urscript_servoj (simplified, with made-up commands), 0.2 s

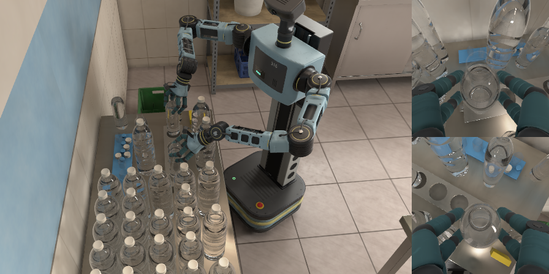R joints 83 64 -87 125 63 -77 153, 486 -217 215, 42 0 -91, 0 -100 0, 47, tips 19 -31 130, 19 32 131, -19 32 131, -19 -31 131. L joints 81 37 -93 95 54 -34 125, 619 21 217, 61 -51 -61, -64 -77 0, 46, tips 19 31 131, 19 -31 131, -19 -34 131, -19 34 131. Torso joints 682. Base. Camera 1128 911 1371, -41 -56 -72, -81 58 1
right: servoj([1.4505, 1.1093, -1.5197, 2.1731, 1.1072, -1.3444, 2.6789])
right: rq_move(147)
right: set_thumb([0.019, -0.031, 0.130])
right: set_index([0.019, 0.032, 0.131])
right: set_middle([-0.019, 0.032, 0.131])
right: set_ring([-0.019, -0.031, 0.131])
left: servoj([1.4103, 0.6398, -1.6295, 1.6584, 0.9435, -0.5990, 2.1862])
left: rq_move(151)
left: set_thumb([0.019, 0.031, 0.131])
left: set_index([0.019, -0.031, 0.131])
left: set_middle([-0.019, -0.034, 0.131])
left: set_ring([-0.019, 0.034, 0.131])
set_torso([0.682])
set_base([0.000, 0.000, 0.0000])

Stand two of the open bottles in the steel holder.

right: servoj([1.4028, 1.1062, -1.5459, 2.1644, 1.0450, -1.3002, 2.6950])
right: rq_move(181)
right: set_thumb([0.019, -0.024, 0.130])
right: set_index([0.019, 0.020, 0.129])
right: set_middle([-0.019, 0.019, 0.129])
right: set_ring([-0.019, -0.020, 0.129])
left: servoj([1.3556, 0.6296, -1.6316, 1.6342, 0.8813, -0.5662, 2.2061])
left: rq_move(184)
left: set_thumb([0.019, 0.023, 0.130])
left: set_index([0.019, -0.020, 0.129])
left: set_middle([-0.019, -0.020, 0.128])
left: set_ring([-0.019, 0.020, 0.128])
set_base([0.000, 0.000, -0.0002])
